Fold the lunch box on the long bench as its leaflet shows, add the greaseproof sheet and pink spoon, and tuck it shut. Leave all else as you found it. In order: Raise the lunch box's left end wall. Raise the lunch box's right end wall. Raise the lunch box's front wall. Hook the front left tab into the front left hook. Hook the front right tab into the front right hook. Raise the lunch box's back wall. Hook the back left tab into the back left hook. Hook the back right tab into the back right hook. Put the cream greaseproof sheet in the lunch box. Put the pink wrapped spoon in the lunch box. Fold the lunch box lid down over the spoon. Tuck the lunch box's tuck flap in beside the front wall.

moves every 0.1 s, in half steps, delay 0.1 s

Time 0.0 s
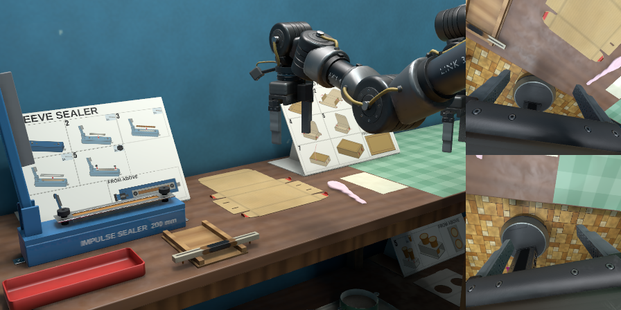C516 R635588564500600500563500577110e683506597 L532573539500600500563500577110e568543474

hold
B502500506
B507500521
L496502499 B513500538
R492500500 L491504498 B518501551
B520501556
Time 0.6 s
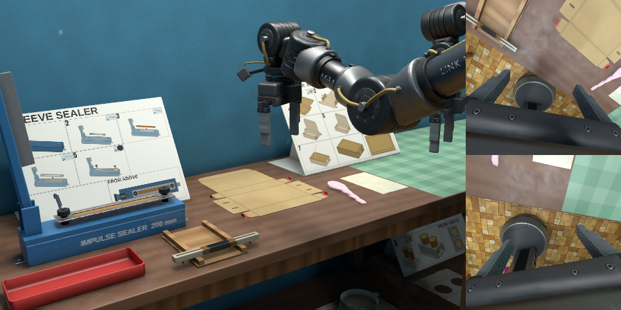C516 R624588563500600500557500582110e671506600 L523573531500600500557500582110e564543470

L495502497 B518501552
L502498498 B513501538
B507500520
L511494502 B507500504
R509500502 L507496505 B516500499
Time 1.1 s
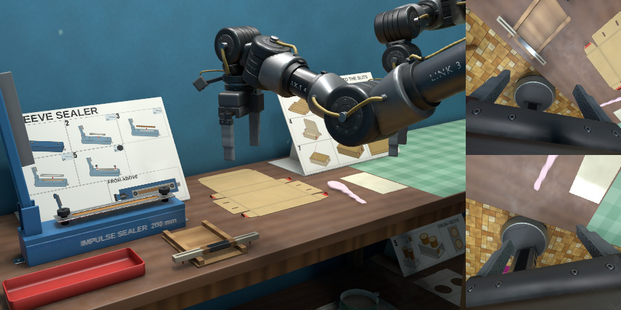C516 R599588560500600500545500589110e639506603 L504573513500600500545500590110e554543458

B530500499
L489508504 B542500499
B552500500
B558500500
B559500500
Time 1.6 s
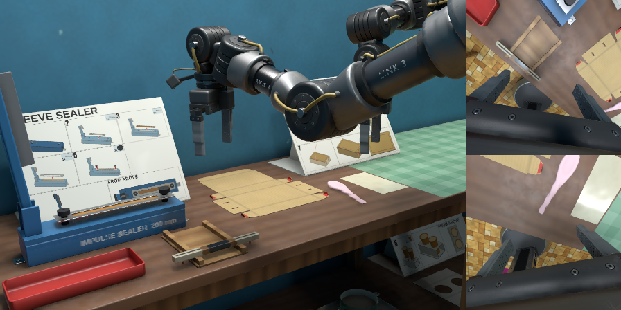C516 R581588570500600500545500589110e624506612 L486573524500600500545500589110e538543467

B555500500
B550500500
B540500500
R502498498 B527500500
B512500499
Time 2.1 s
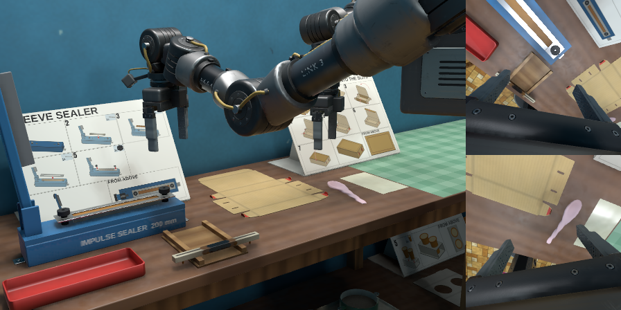C516 R557588583501600500545500589110e598506624 L462574536501600500545500589110e513543480

B503500493
B499500481
B499500465
R501502504 L501502504 B500500451
L500502508 B500500440
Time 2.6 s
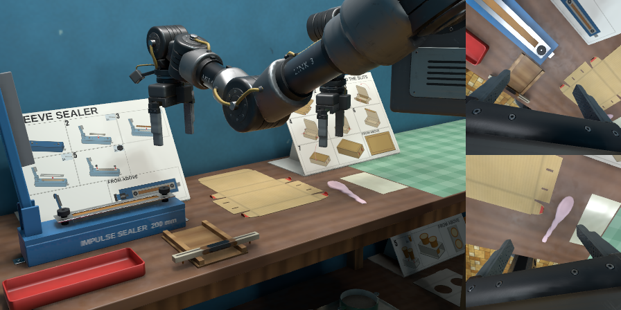C516 R566588586500600500552500585110e604506626 L467573547500600501552499586110e511543487

B500500433
R506498497 B500500431
B500500432
L500500498 B500500437
B500500446
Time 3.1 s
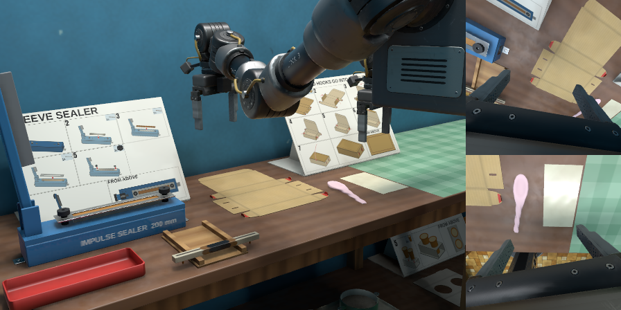C516 R597588594500600500572500570110e643506623 L491573581500600500571500570110e518543511

B500500460
L497500496 B500500474
R496498499 B500500489
L495500495
hold
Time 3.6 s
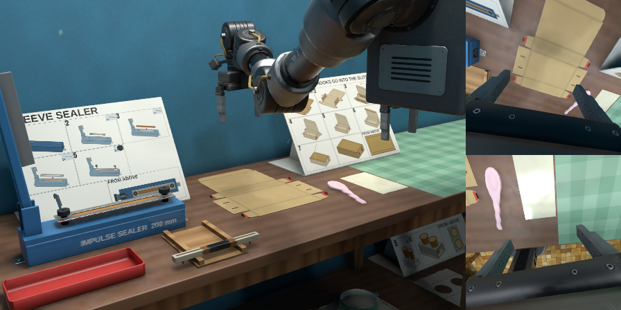C516 R610588595500600500579500561110e664506617 L504573594500600500579500562110e525543523

R498500500
hold
hold
hold
hold
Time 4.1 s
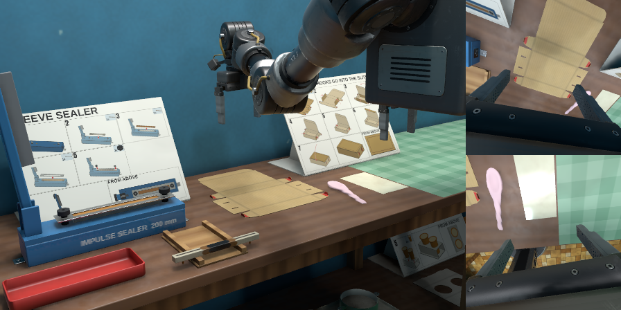C516 R610588595500600500579500562110e663506617 L504573593500600500579500562110e524543523

hold
L498498500500500502500
L494494503501498506500
L487488509503498514500
L480480512506496519500
